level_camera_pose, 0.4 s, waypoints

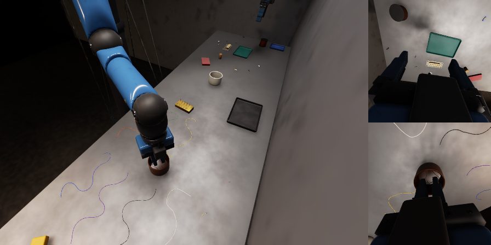R -64 490 271, 0 100 0, -90 0 -43, 15. L 496 338 1202, 0 100 0, -47 0 -88, 94. Base. Camera 1399, 3 75 66, 100 -4 0
R484623318500600500410500457015 L624585551500600500453500412094 B500500500

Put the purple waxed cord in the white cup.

R484609318500600500410500457015
